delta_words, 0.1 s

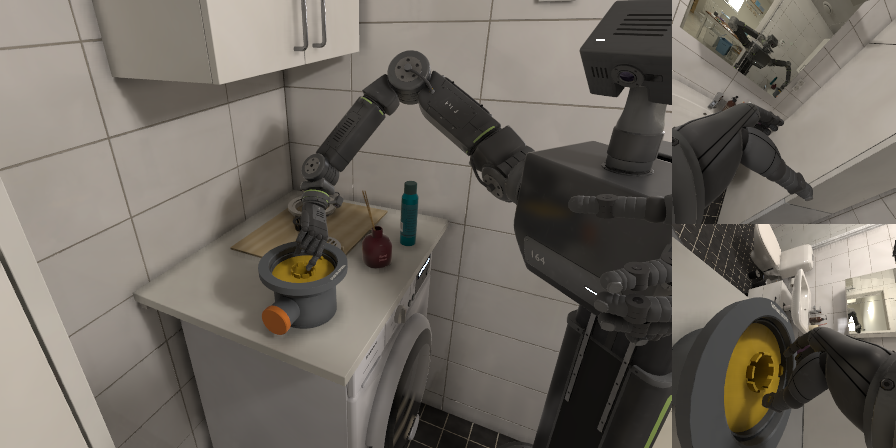R -87 500 804, -50 84 -22, 39 0 -92, 40, tips 12 5 104, 13 78 105, 5 37 53, -9 35 47, -18 34 43. L 171 145 244, -95 12 28, 27 -9 96, 81, tips 13 10 103, 18 -89 104, 3 -89 105, -11 -90 102, -24 -88 86. Base. Camera 1538, -1 46 89, 100 3 0

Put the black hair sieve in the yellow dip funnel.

R up 3 tipaway 0 open 7t500494500i500502500m500498505r500498505l501498503 L right 0 B500500500
